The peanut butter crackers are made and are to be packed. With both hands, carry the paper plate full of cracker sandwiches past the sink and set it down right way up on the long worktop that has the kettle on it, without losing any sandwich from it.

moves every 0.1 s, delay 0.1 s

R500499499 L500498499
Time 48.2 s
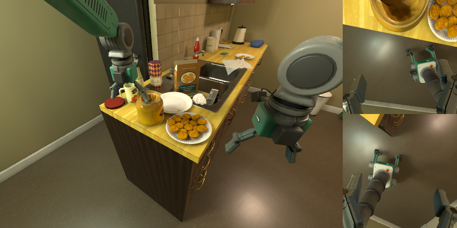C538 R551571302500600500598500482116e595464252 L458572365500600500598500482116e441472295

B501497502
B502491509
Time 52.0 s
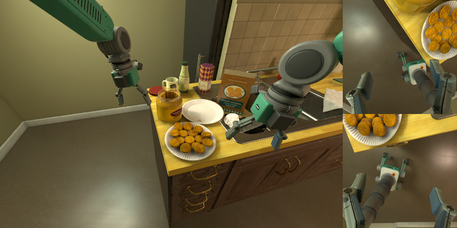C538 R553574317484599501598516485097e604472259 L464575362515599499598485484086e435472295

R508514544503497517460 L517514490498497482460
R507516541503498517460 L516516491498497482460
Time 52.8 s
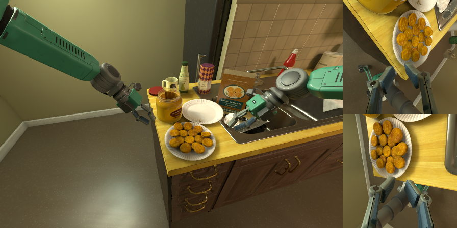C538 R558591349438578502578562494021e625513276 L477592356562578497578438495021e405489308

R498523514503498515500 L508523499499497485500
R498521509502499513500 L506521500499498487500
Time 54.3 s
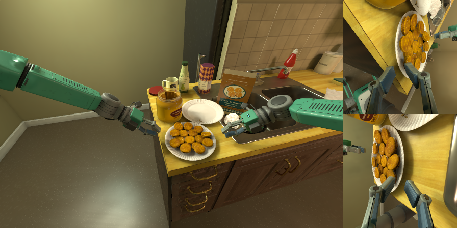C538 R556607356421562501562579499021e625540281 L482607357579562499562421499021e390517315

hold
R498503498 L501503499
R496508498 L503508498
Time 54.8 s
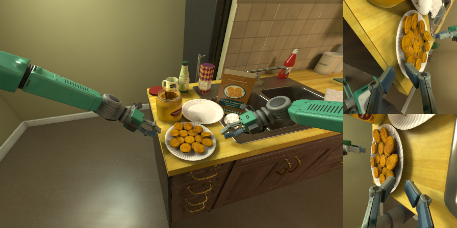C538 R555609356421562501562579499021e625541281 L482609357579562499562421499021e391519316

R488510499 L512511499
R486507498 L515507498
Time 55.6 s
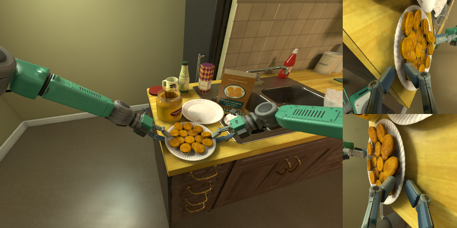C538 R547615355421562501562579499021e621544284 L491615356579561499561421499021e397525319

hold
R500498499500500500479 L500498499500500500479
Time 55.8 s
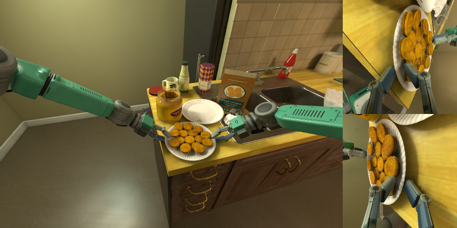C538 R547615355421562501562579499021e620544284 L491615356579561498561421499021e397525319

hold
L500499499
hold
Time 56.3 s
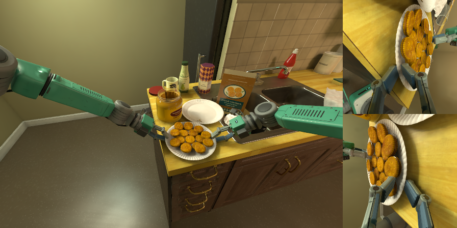C538 R547615355421562501562579499016e620544284 L491615356579561498561421499005e397525319

hold
hold
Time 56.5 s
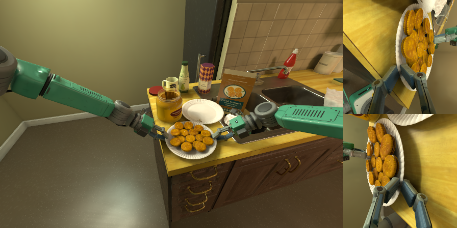C538 R547615356421562502562579498005e620544284 L491615356579561499561421499004e397525319

hold
hold
R500492498 L500492499
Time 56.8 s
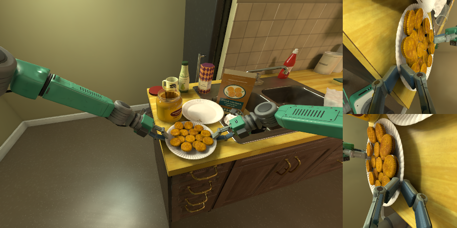C538 R547615356421562502562579497005e620544284 L491615356579561499561421499004e397525319

R500485497 L500485499
R499478493501501500500 L499478499499502500500
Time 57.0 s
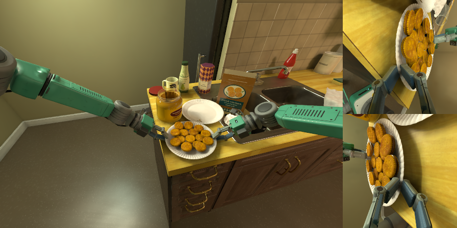C538 R547614355421562502562579497005e621543284 L491614356579561499561421499004e397524319

R498475488501503500500 L499475499499505500500
R498475483501507500500 L500474502499509500500
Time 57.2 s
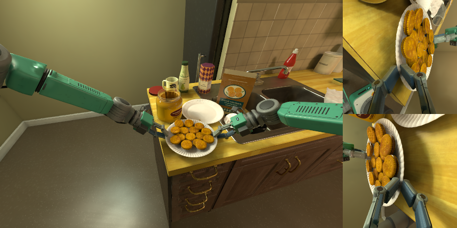C538 R547610355421562503562579496005e622540283 L491610356579561497561421498004e397521318

R497477478501511500500 L500477504499512501500
R495481476501512500500 L500481504500513501500
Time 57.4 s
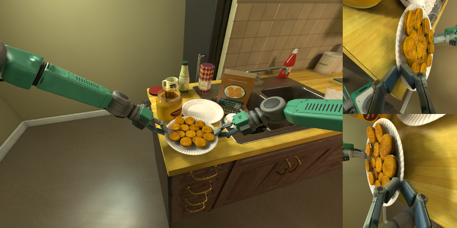C538 R546605352422562508561579492005e626535279 L491605357579561492560420494004e398517318

R494484475501512500500 L500483503500513500500
R493486474501512501500 L500486503499513500500
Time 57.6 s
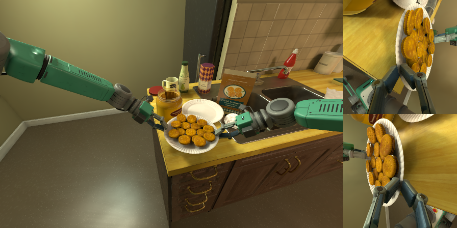C538 R545601347423562517560579486005e630529275 L491601358577561484560421487004e401515318

R492488474501512500500 L501488502499513500500
R491490473500512500500 L501490501499513500500
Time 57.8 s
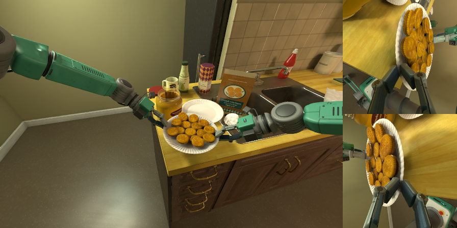C538 R544598342425561526558579480005e633523272 L491598359575561475558421480004e404515319

R489490472500512500500 L501490499499513500500
R488492471500512500500 L500492497500512500500
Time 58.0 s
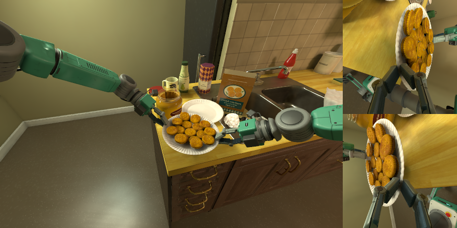C538 R541596335429561535554579472005e632513269 L491596359571561464554420473004e410516321

R488493472501510500500 L500493495500511500500
R488494473500509500500 L500495494500509501500
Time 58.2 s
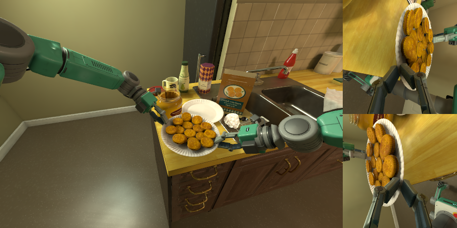C538 R540595330432561541552579468005e630509269 L491595358568561459552420469004e411517321

R489495475500507500500e484481504 L499495493500508501500
R491497478500505499500e486486505 L499496493500506500500
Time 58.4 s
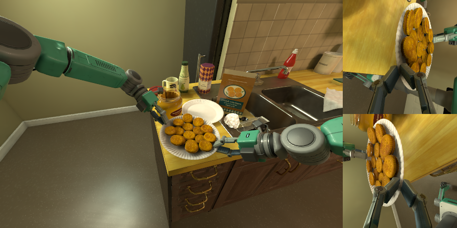C538 R537594325436561547549579463004e628504269 L492594357564561453549421464004e414517322

R493498482500503499500e491492504 L498497493500504500500
R494498486500502500500e494497503 L497498494500502501500
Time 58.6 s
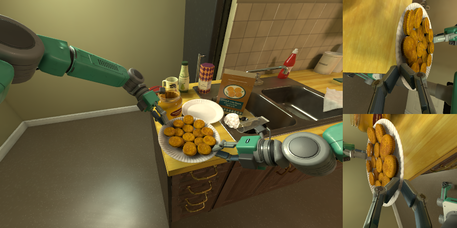C538 R536594321439561550547579461004e624500270 L492593355562561450547421461004e415517322

R496499489 L497498496500501501500
R498499493 L498498498
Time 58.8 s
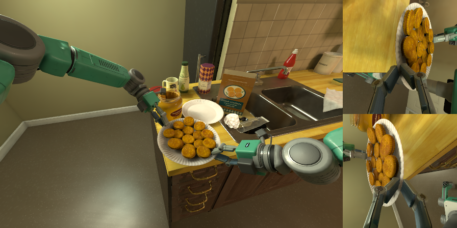C538 R534594318440561552545579459004e622499270 L492593354560561448546421460004e415517322

hold
hold
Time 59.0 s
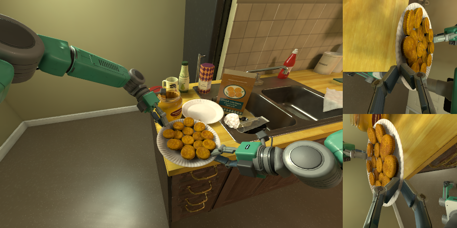C538 R534593317440561552545579459004e622499271 L492593353560561447545420460004e415517322

hold
R499499497501498499500 B497500501
B489502504
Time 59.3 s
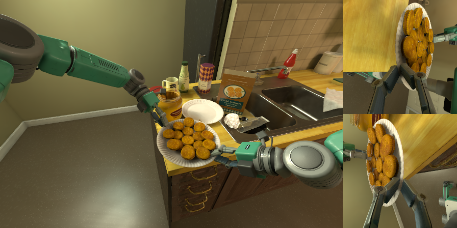C538 R534593317440561552545579459004e622499271 L492593353560561447545421460004e415517322

B478506509
B466509514
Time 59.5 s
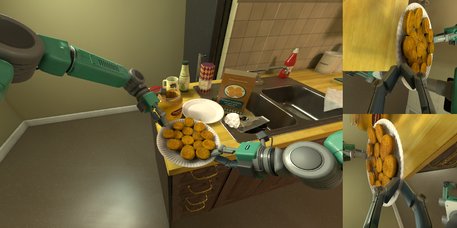C538 R534594316440561553545579459004e621499270 L492594353559561447545420460004e415517321

B455511517
B447513520
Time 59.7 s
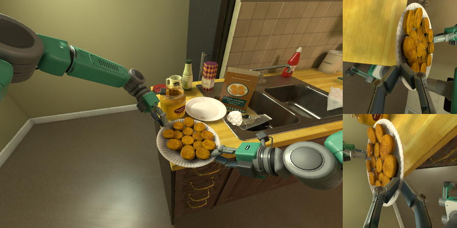C538 R533594316440561552545580459004e620499270 L491593352559561447546421460004e413516321

B441514523
B437514525
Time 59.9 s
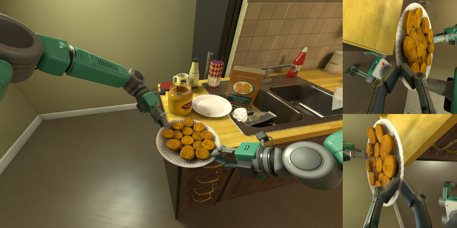C538 R533594316440561553545579459004e621499271 L491593353559561447545421460004e414516322

B436514526
B437514525
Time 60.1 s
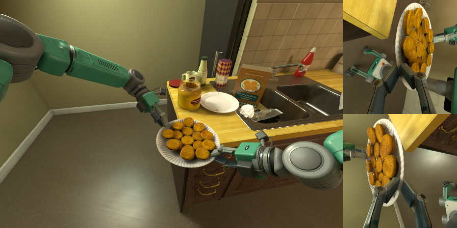C538 R534593317441561553545579459004e620499268 L492593353560561447545420460004e413517318

R501499498 B441514523
B446513521
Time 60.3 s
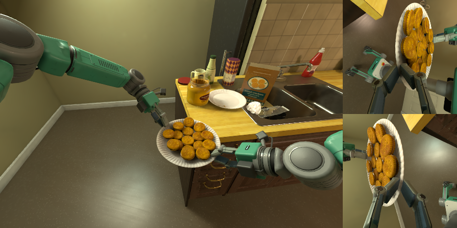C538 R534593317441561553545579459004e622499271 L492593353560561447545420459004e416517322

B455511518
B464508515
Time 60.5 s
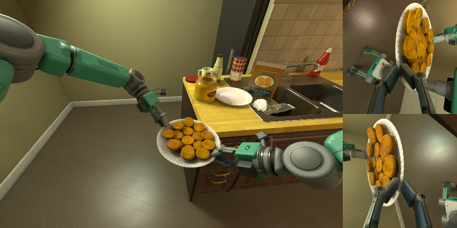C538 R534593317441561553545579459004e623499271 L492593353560561448545420459004e416517323

B476506510
B488503505
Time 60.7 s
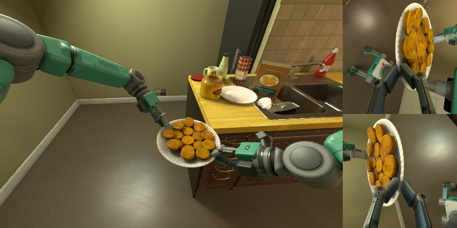C538 R534593317441561553545579459004e623499271 L492593353560561448545420459004e417517323

B496503499
B498508491
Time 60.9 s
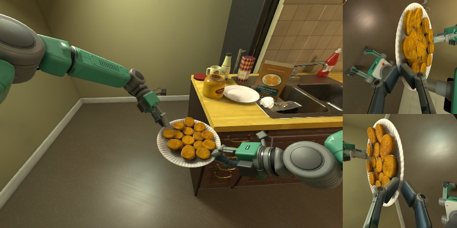C538 R535593317441561553545579459004e623499272 L492593353560561448545420459004e417517323

B496517482
B493527474
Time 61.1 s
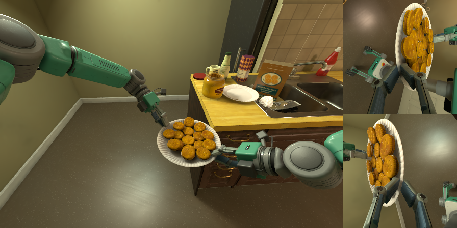C538 R534594317440561553545579459004e622499270 L492593353560561447545421460004e415517322

B490536466
B489543458
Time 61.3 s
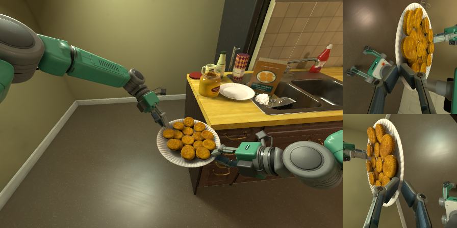C538 R533594317440560553544580459004e619499271 L491593353559561447546421460004e412517322

B487549452
R496499499500498499500 B486554446
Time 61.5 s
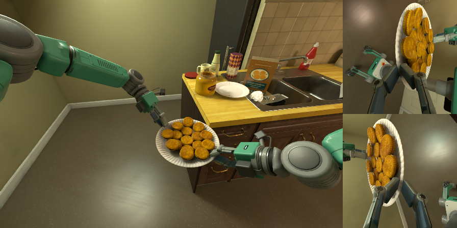C538 R532594317440560553545580459004e618498272 L490593353559561448546421459004e412517323

B485558441
B485562436
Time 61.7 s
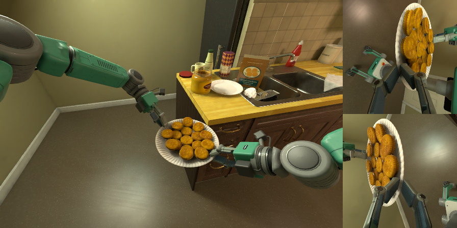C538 R533594317441561553545579459004e619498272 L490593353560561447545420460004e413517322

B484566433
B484568432
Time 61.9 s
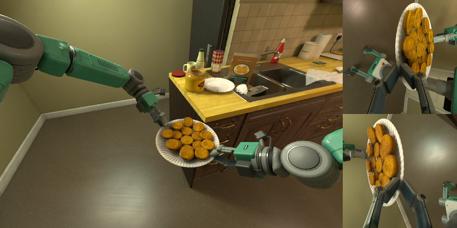C538 R533594317440561553545579459004e620499272 L491593353560561447545421460004e414517323

B484568432
B484568432
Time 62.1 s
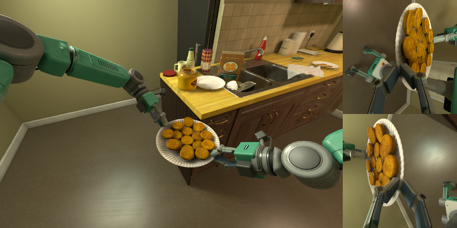C538 R533594317440561553545579459004e620499272 L491593353559561447545421460004e414517323

B484566433
B484563436
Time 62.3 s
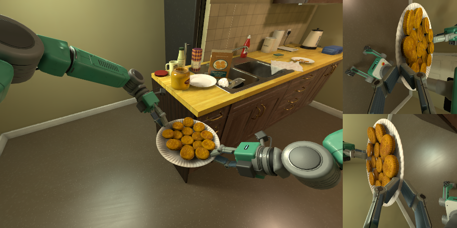C538 R534594317441561553545579459004e619499268 L491593353560561447545420460004e414517324

B485559441
R501499498 B486554446
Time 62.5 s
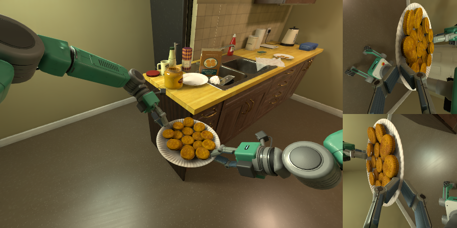C538 R534593317441561553545579459004e622499271 L492593353560561447545420460004e415517322

B488548451
B489542458
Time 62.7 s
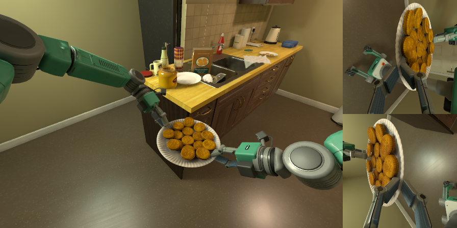C538 R534593317441561553545579459004e623499271 L492593353560561447545420460004e416517323

B491534466
B493526473
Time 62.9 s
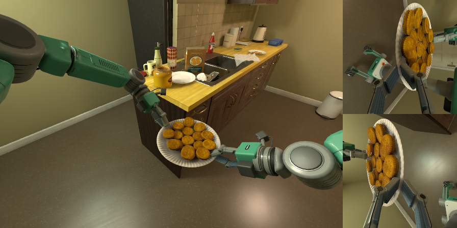C538 R534593317441561553545579459004e623499271 L492593353560560447545420460004e417517322

B495518482
B497509491
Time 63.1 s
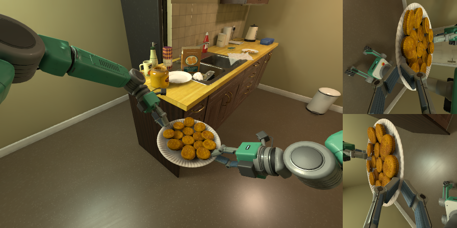C538 R535593317441561553545579459004e624499270 L493593353560560447545420460004e417517322

B500501498
B503498500
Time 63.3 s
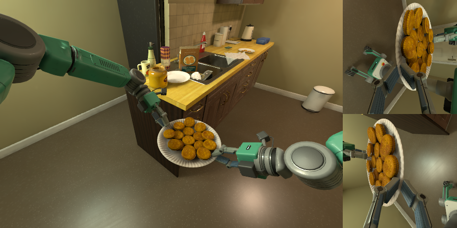C538 R535593317441561553545579459004e625499270 L493593353560560447545420460004e418517322

B506497500
B509495500
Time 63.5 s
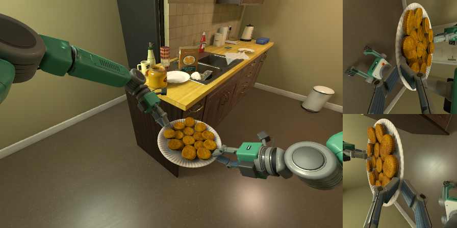C538 R535593317441561553545579459004e624499270 L493593353560561447545420460004e417517322

B512493500
B515492500
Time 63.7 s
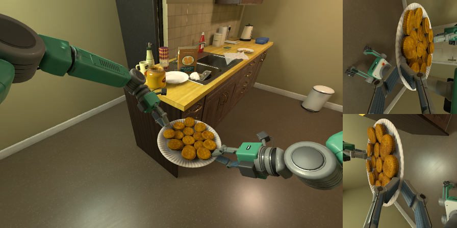C538 R535594317440561553545579459004e623499271 L492593353560561447545421460004e416517322

B519491500
B522489500
